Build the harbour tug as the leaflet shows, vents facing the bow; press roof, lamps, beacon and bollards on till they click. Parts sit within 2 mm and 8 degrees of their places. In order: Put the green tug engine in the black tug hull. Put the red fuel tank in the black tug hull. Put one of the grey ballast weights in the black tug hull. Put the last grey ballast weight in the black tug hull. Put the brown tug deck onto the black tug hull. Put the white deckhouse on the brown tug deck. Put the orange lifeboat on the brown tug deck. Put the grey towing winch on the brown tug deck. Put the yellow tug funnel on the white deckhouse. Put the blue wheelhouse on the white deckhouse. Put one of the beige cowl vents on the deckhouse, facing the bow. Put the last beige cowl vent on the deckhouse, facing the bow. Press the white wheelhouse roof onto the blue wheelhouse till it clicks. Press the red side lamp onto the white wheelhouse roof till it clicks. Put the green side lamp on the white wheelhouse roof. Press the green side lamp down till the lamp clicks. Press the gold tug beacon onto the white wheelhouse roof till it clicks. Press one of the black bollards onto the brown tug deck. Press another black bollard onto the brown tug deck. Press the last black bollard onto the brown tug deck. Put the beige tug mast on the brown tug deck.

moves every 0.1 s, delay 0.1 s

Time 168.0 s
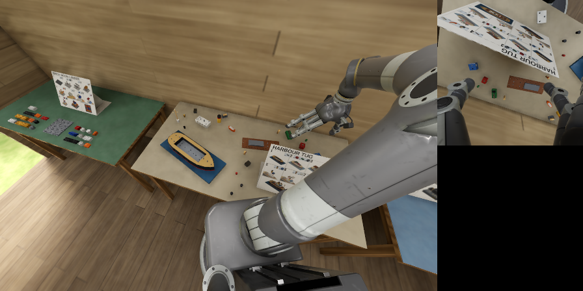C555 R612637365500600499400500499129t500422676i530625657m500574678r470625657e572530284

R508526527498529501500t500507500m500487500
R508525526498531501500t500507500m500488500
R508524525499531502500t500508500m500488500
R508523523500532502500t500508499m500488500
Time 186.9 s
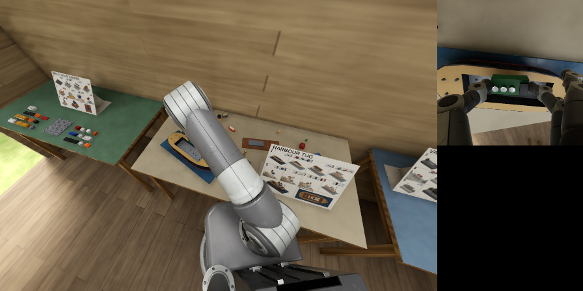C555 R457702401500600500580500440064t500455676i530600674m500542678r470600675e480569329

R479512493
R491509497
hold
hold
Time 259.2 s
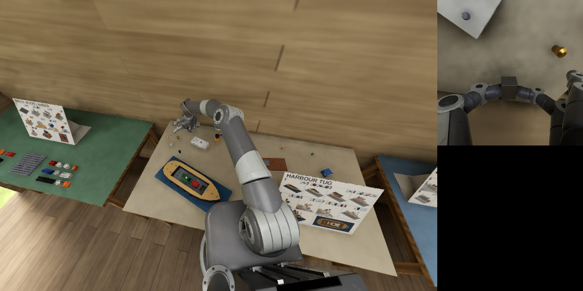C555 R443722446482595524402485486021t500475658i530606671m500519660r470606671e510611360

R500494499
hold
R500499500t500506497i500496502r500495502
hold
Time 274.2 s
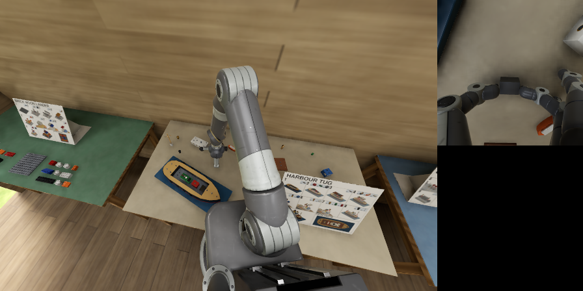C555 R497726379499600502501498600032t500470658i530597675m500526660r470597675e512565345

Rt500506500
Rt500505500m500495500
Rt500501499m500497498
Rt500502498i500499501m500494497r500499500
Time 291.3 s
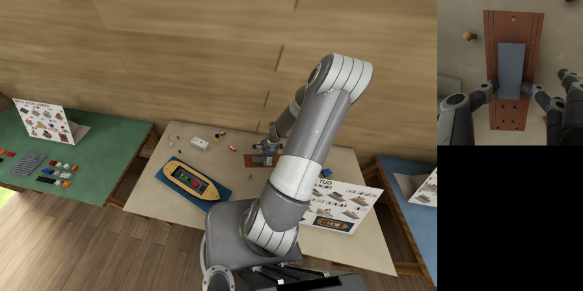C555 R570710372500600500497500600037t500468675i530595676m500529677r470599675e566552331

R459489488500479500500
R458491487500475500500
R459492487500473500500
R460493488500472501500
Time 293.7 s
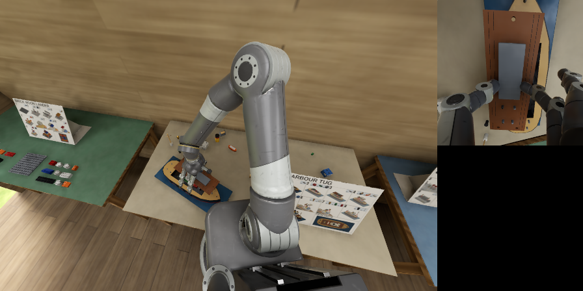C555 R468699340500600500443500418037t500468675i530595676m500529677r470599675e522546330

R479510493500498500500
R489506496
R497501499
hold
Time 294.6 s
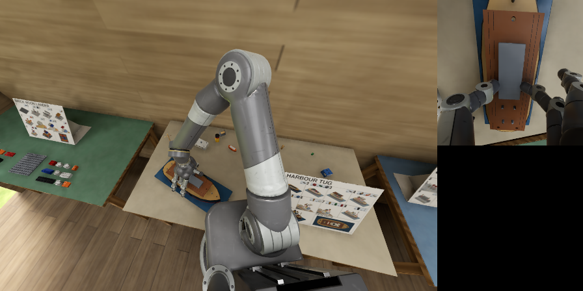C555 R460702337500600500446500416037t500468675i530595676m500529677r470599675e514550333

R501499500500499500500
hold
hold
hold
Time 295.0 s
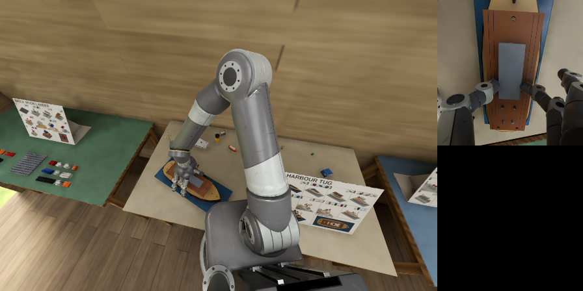C555 R460702337500600500447500415037t500468675i530595676m500529677r470599675e514550333

R500502500
R500504500501501500500
R500505500
R500504499
R500504500
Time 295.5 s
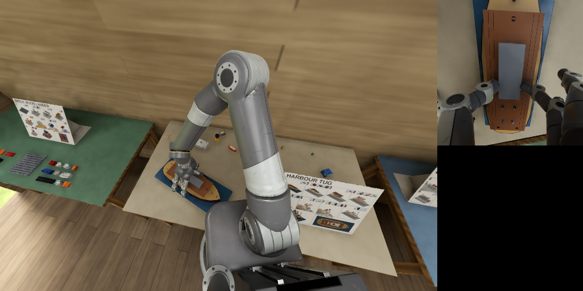C555 R460704337500600501446500416037t500468675i530595676m500529677r470599675e513551333

R501504500
R500504500
R500504500
R500504500
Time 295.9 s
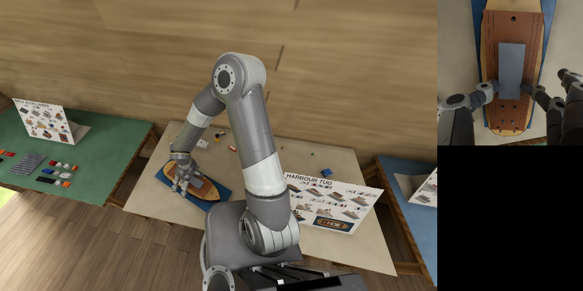C555 R460706337500600501446500416037t500468675i530595676m500529677r470599675e511552333

R500504500
R500504500
R500504500
hold
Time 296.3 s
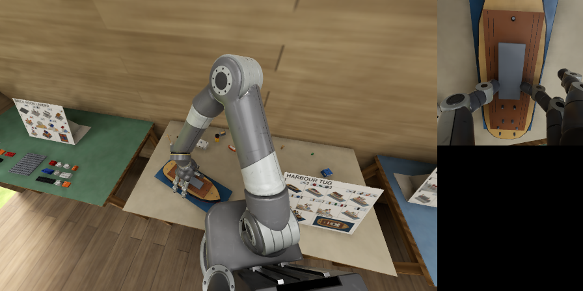C555 R460708337500600501446500416037t500468675i530595676m500529677r470599675e510554334

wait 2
R501501500t500511497m500483495
Rt500500501m500499500
Rt500498500m500501500
Rt500497500m500502500
Rt500496500m500503500
Rt500492500i500508496m500508500r500507496
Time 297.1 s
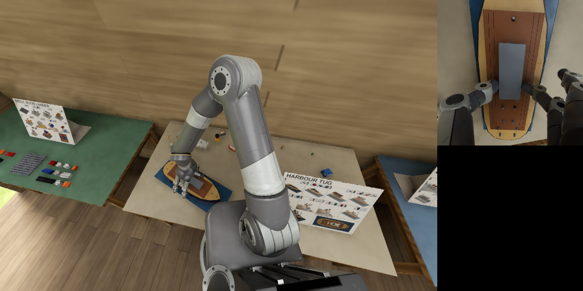C555 R460708338500600501446501416042t500466676i530595676m500531677r470599675e510554334

R500499500t500486500i500517491m500515500r500514491
R500497500t500485500i500517491m500516501r500515491
R500492500t500492500i500516490m500509500r500514490
R501488502t500498500i500514489m500501500r500513490
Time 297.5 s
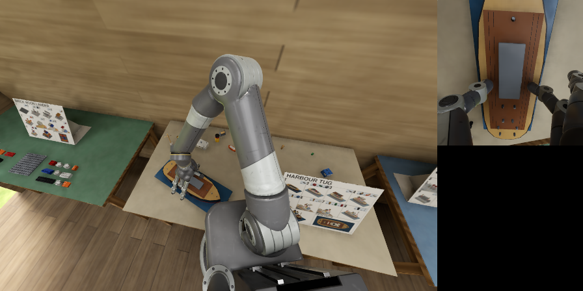C555 R460707337500600501446500416068t500453676i530611668m500545678r470613667e510553334

R501483512i500511491r500510492
R502480525t500502500
R503485542i500504497r500503497e525505512
R505494556499499500500t500501500m500499500
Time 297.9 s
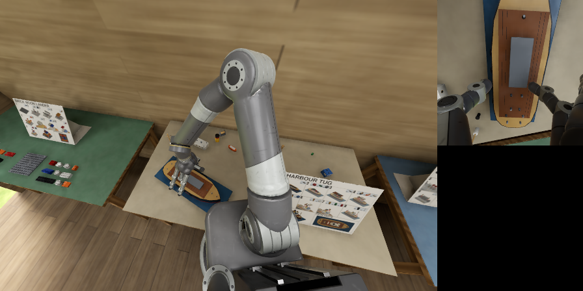C555 R461700345500600501446501416068t500453676i530623658m500545678r470624658e516550333

R505501563
R505503564499499500500r500504497
R505504563499499501500
R505506563r500503497
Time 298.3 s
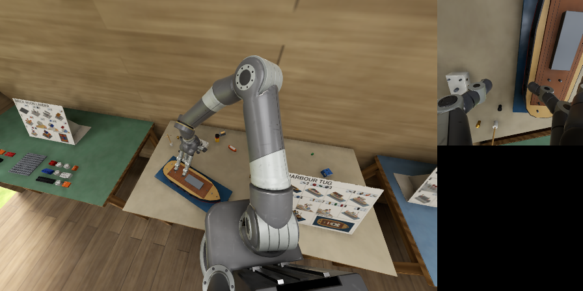C555 R463700373500600499448499415067t500454676i530625657m500544678r470623658e525559343

R505508564500500501500
R505510563500499500500
R505512558500499500500
R504514550
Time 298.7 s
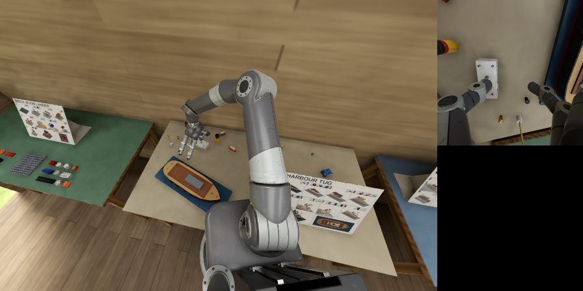C555 R465704400499600497449496414067t500454676i530625657m500544678r470625657e528573352

R502516535
R501516521
R500510509
R500503502
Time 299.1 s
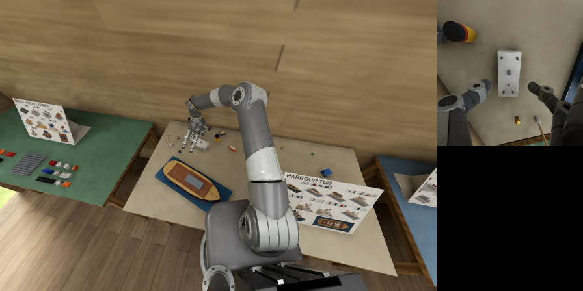C555 R466710414499600496449496414067t500454676i530625657m500544678r470625657e526586358

hold
hold
hold
hold
R499500499
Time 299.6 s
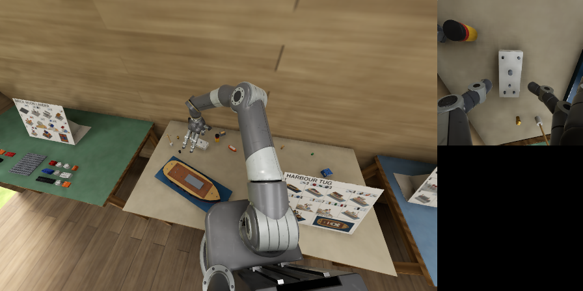C555 R466711414498600497449497414067t500454676i530625657m500544678r470625657e525587358

hold
R499500500
hold
hold
R500506500
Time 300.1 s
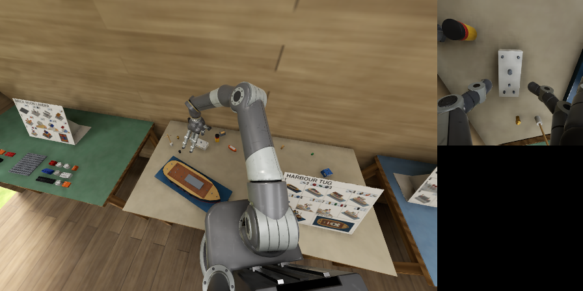C555 R466711414498600497449497414067t500454676i530625657m500544678r470625657e525587358

R501513499500499500500
R501516499
R501515500e502512504
R500514500
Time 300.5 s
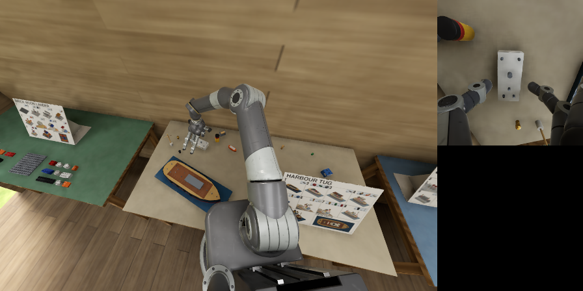C555 R466715414499600497450497414067t500454676i530625657m500544678r470625657e525590359

R500513500500499501500
R500512500
R500510500500500500500
R500507499
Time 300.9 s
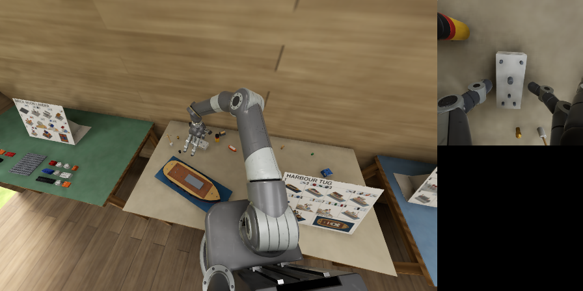C555 R466721414498600497450496413067t500454676i530625657m500544678r470625657e525595360

R500504500
hold
hold
R500500500
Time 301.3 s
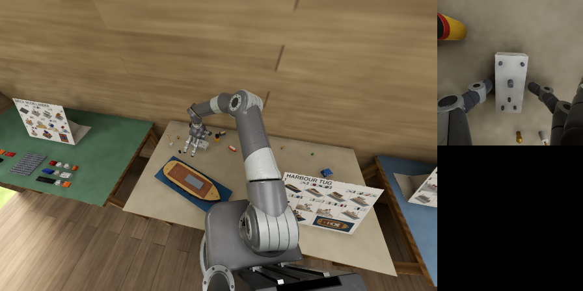C555 R466723414498600497450496413067t500454676i530625657m500544678r470625657e524596360

hold
Rt500504500m500496500
Rt500512500m500488500
Rt500512500
Rt500507500m500493500
Rt500504499i500499501m500493499r500498502
Rt500510497i500496504m500482495r500493506
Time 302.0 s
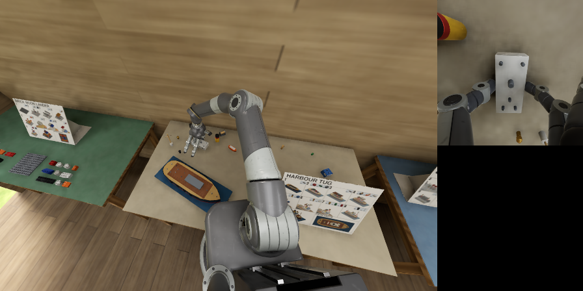C555 R466723414498600497450496413050t500462676i530625657m500536678r470625657e524596360

Rt500518495i500492507m500472491r500493506
Rt500518495i500491507m500472491r500492506
Rt500520495i500492506m500471491r500492506
Ri500492506r500492506
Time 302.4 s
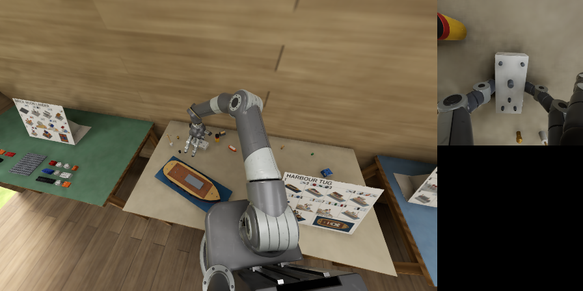C555 R466724414498600497450496413047t500463675i530618663m500533677r470618662e524596360

Ri500492505r500492505
R500497500i500492505r500492505
R500493500i500493504r500492505
R501489500i500493504r500492505
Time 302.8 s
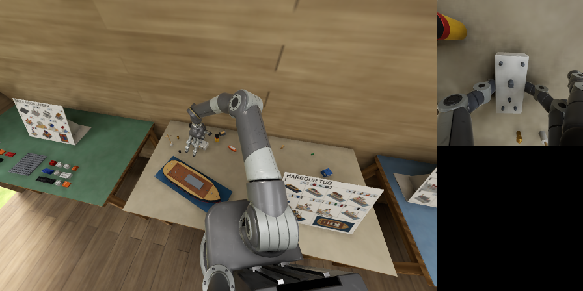C555 R466723414498600497450496413046t500464675i530607670m500534678r470608669e524596360

R501487499i500493504r500492505
R500485499
R499484500i500496502r500496502
R500486500
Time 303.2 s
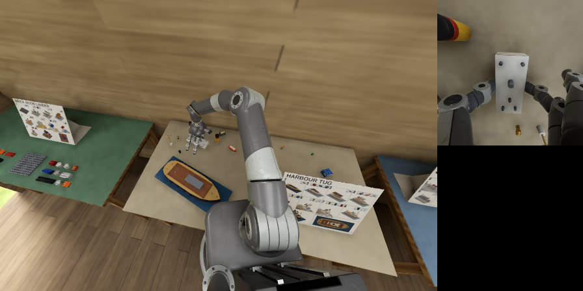C555 R466718414498600497450497413046t500464675i530600674m500534678r470599675e525592359

R500489500
R500493500i500498501r500499500
hold
Ri500498501r500498500
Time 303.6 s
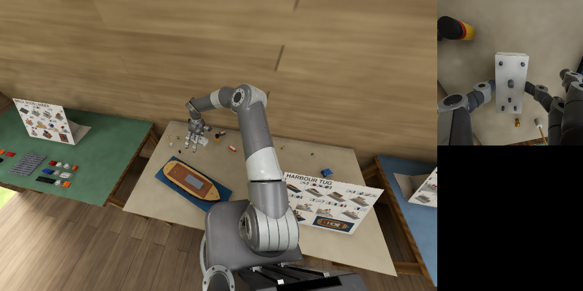C555 R466713414498600497450497413046t500464675i530598675m500534678r470597676e526589359

hold
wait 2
R500494497
R500488492500502500500
R501486486500508500500
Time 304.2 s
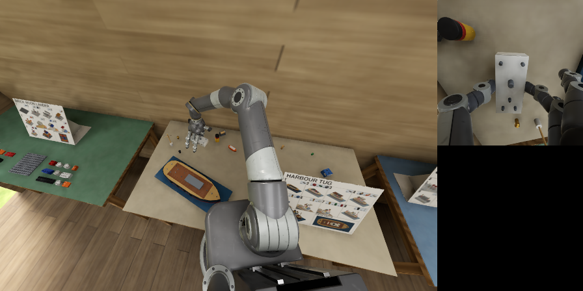C555 R466712413498600497450496413046t500464675i530596676m500534678r470595676e526588358

R501487480500515500500
R500488476500523500500
R499489472499528500500
R499490471499531500500
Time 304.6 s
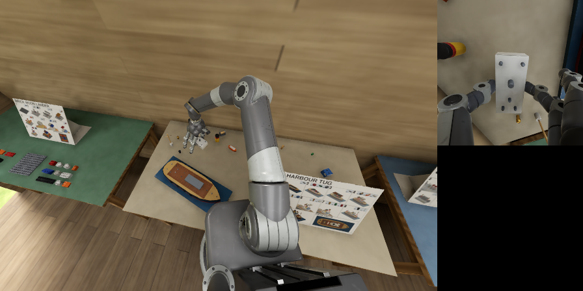C555 R466707405497600498432497427046t500464675i530596676m500534678r470595676e527578354

R500492473500532500500
R500493474500533500500
R499493474499534500500e494480486
R500494475499534500500e493482486
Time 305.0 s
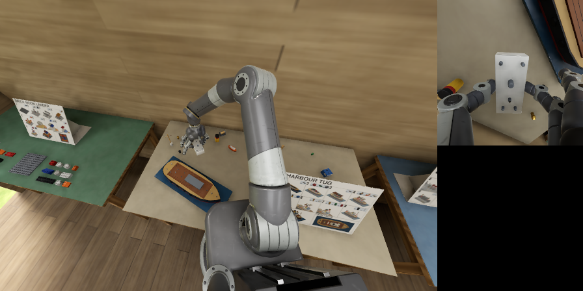C555 R466703393496600500405496468046t500464675i530596676m500534678r470595676e525567348

R500494476499534499500e490481485
R500494477499534499500
R500495477499534500500
R500496477500534500500
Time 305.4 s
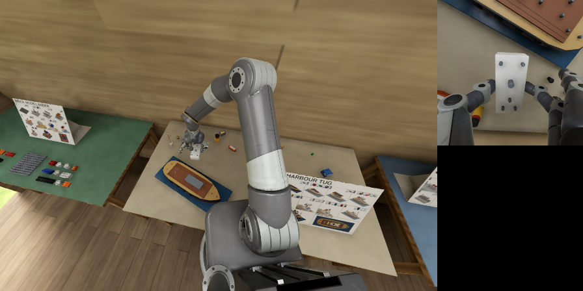C555 R466701382497600501402497520046t500464675i530596676m500534678r470595676e521558342

R499496477500534500500
R499496477500534500500
R500496477499534500500
R500496476499534500500
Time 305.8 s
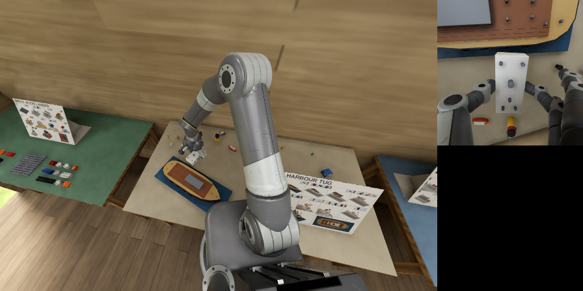C555 R465699372497600502426496567046t500464675i530596676m500534678r470595676e514551333

R500496476500534499500
R499496476500533499500
R499496475500533500500
R500496474500533500500
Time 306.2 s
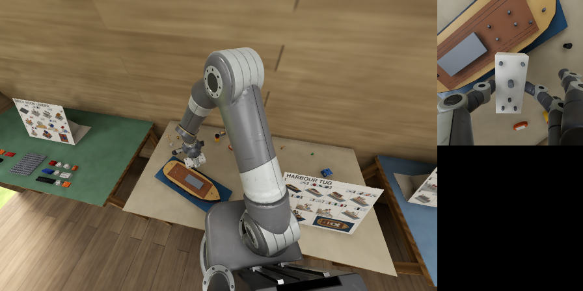C555 R465697362499600503469497595046t500464675i530596676m500534678r470595676e507546324

R500497473500533500500
R499498471500533500500
R499498469500531500500
R500499469500528499500
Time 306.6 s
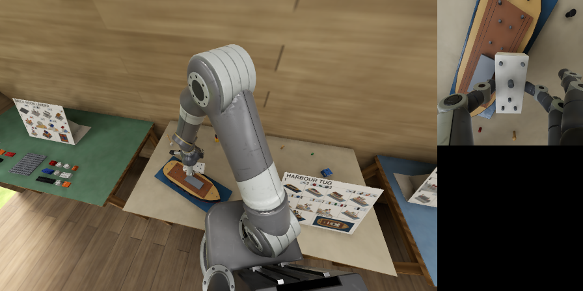C555 R465696350500600503521497598046t500464675i530596676m500534678r470595676e500541314

R500502470500523499500
R499507475499514500500
R499511481
R501508490
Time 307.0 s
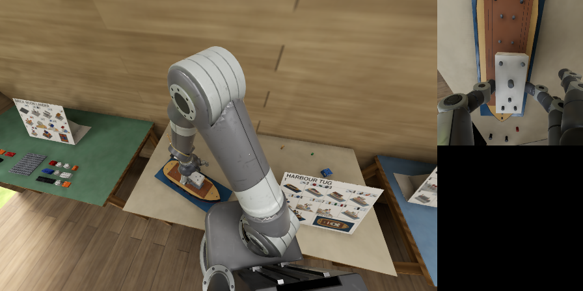C555 R465697337502600503552497585046t500464675i530596676m500534678r470595676e495539306

R500502497500500500500
hold
hold
R501502500
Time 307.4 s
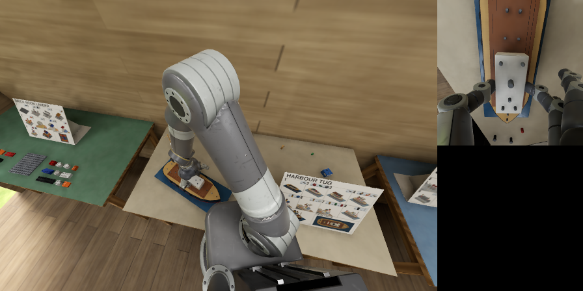C555 R465699334502600503553497585046t500464675i530596676m500534678r470595676e493540305

R501504500501501500500
R501505500
R500505500
R500505500
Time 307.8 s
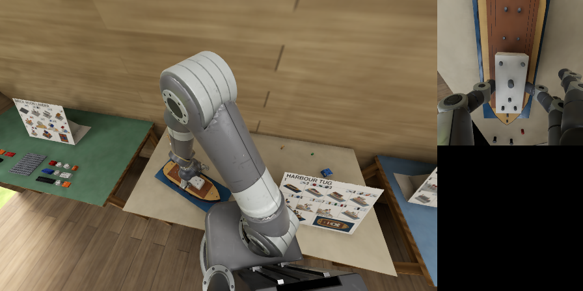C555 R465701334502600503554496584046t500464675i530596676m500534678r470595676e492541306

R500504500
R500504500
R500504500
R500504500
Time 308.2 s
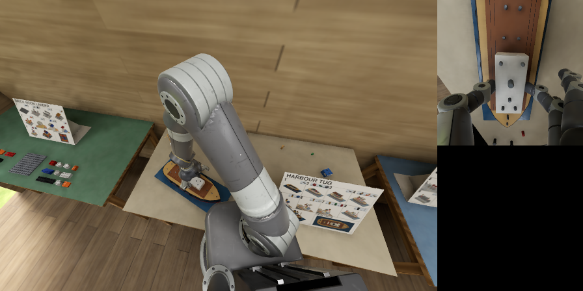C555 R465703334502600503554496584046t500464675i530596676m500534678r470595676e490542307

R500504500
R500505500
R500504500
R500502500
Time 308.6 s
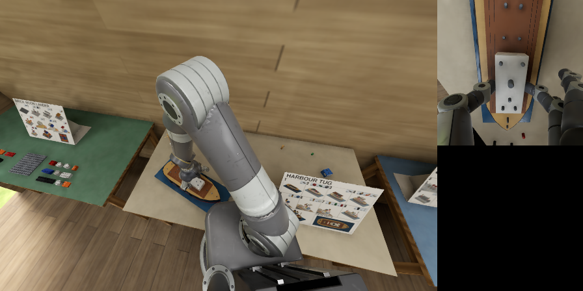C555 R465705334502600503554496584046t500464675i530596676m500534678r470595676e489544308

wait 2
Rt500510498m500485496
Rt500499500m500499500
Rt500498500m500501500
Rt500497500m500502500
Rt500497500m500503500
Rt500492500i500508496m500508500r500509496
R500499500t500484500i500516490m500516500r500516491
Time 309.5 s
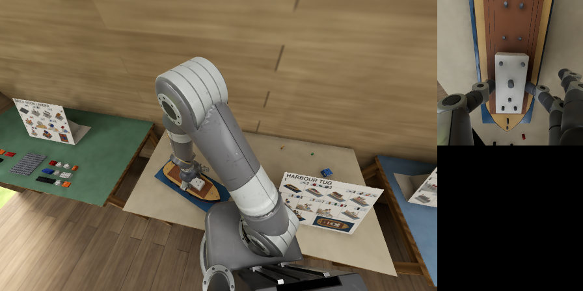C555 R465706334502600503554496584052t500461676i530596676m500537678r470595676e488544308

R500496500t500485500i500517490m500515500r500517491
R501491500i500516489r500516490
R501485500i500514490r500513491
R501473501i500510492r500511491
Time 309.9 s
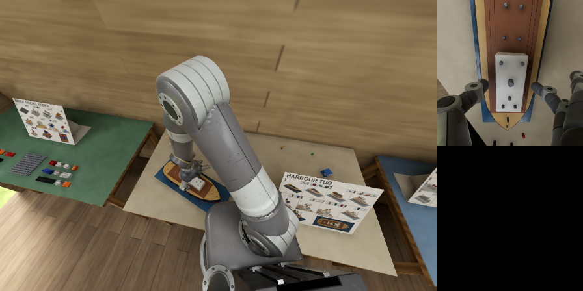C555 R465704334502600503554496584081t500447676i530614666m500552678r470613666e490543307

R503464504500501500500
R515469517499507500500i500503497
R527481531499514500500r500502498
R532495538499520500500e518500515
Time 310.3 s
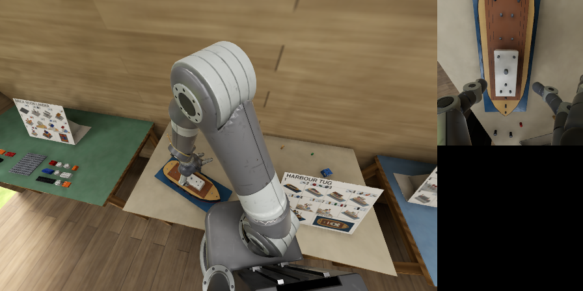C555 R468691338502600504557496582085t500445676i530623658m500553678r470623658e500535302

R532503538499523500500
R531508536499525500500
R529510534500527500500
R528511533500528500500
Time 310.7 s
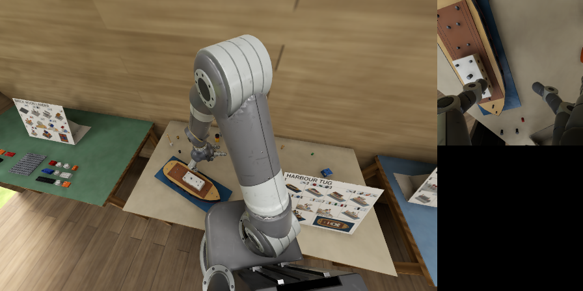C555 R481691354502600501581498558085t500445676i530624657m500553678r470624657e505537310

R527511532500528500500
R527512531501528500500
R527512530501528500500
R527513531501528501500
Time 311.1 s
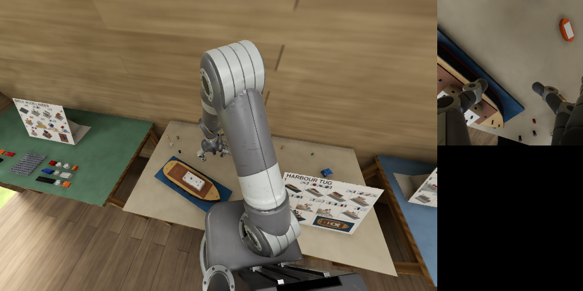C555 R494696368502600500598498518085t500445676i530624657m500553678r470624657e506542319

R527514531501527501500
R528514531500527500500
R528514532500527500500
R528516534501525501500
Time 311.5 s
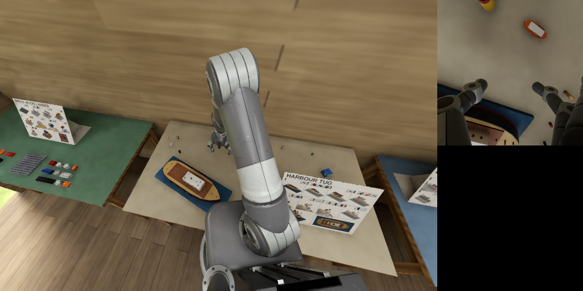C555 R506702382501600499597499475085t500445676i530624657m500553678r470624657e507550329

R529519534501523501500
R529520532501520500500e511525525
R526521530501516500500
R519521522501509500500
